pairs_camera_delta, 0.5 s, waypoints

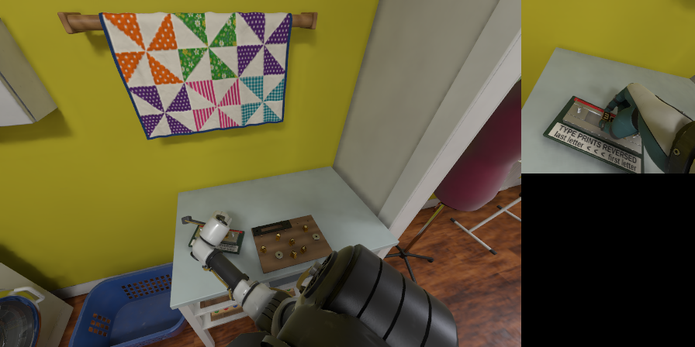R -195 233 840, -28 67 69, 16 -68 72, 6, tips 15 31 124, 16 60 126, 7 45 63, -10 43 55, -22 42 51. Base. Head -50 39. Camera 771, 0 -78 -63

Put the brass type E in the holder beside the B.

position x=+2 y=+5 z=+2 rotation rx=+0.4 ry=+1.2 rz=+0.9 grip=-6 thumb thumb_x=+1 thumb_y=+11 thumb_z=-3 index index_x=+2 index_y=-10 index_z=-3 middle middle_x=+0 middle_y=+0 middle_z=+0 ring ring_x=+0 ring_y=+0 ring_z=+0 little little_x=+0 little_y=+0 little_z=+0 | base forward=+0 left=+0 turn_left=+0.0
